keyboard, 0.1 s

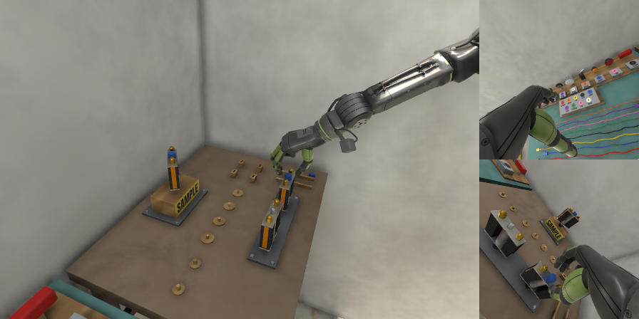R 148 410 623, -6 98 17, -99 -8 11, 34, tips 15 22 124, 24 71 125, 6 71 125, -10 40 66, -21 39 59. L -136 165 -164, 0 100 0, 99 0 -14, 96, tips 15 12 123, 21 -106 124, 4 -106 125, -13 -107 122, -28 -104 102. Base. Camera 547, 2 52 85, 100 -3 0

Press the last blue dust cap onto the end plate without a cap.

R> d9 r7 w12 e2
